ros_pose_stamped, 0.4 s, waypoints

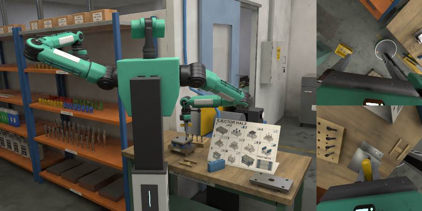R 425 -190 180, 0 0 -100, -99 -14 0, 15. L 301 504 642, 0 0 -100, 0 -100 0, 110. Base. Camera -1424 -196 773, 97 11 -22, 10 -99 -4
right_pose: {position: {x: 0.4254, y: -0.1902, z: 0.1802}, orientation: {x: -0.756, y: 0.654, z: 0.001, w: 0.000}}
right_gripper: {position: 0.0155}
left_pose: {position: {x: 0.3007, y: 0.5041, z: 0.6424}, orientation: {x: 1.000, y: 0.000, z: -0.001, w: 0.001}}
left_gripper: {position: 0.1100}
base: {forward: 0.0000, left: 0.0000, turn_left: 0.000}

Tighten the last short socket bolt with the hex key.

right_pose: {position: {x: 0.4256, y: -0.1905, z: 0.1843}, orientation: {x: -0.796, y: 0.606, z: 0.001, w: -0.002}}
right_gripper: {position: 0.0000}
left_pose: {position: {x: 0.3008, y: 0.5041, z: 0.6424}, orientation: {x: 1.000, y: 0.000, z: -0.001, w: 0.001}}
